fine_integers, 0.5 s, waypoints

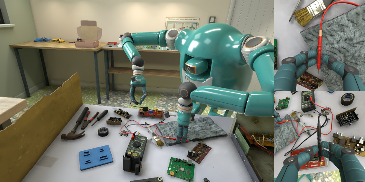R 431 -140 86, 32 47 -82, 59 -78 -22, 4, tips 0 -10 145, 12 11 146, -12 11 146. L 410 151 23, 0 1 -100, -76 -65 0, 13, tips 0 15 144, 12 -15 146, -12 -15 146. Base. Camera 939 509 525, -55 -72 -41, -80 60 2
43100,-13980,8587,-25748,-7725,-6495,392,0,-1006,14504,1151,1116,14593,-1152,1075,14641,41005,15079,2288,-28497,13065,59,1270,0,1505,14429,1151,-1454,14603,-1152,-1495,14589,0,0,0

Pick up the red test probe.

43100,-13983,8590,-25749,-7726,-6498,0,0,516,13728,1152,-82,14099,-1151,-279,14079,41042,15063,1555,-28495,13062,44,1178,0,1332,14530,1152,-1107,14660,-1151,-1194,14631,-5,-13,0
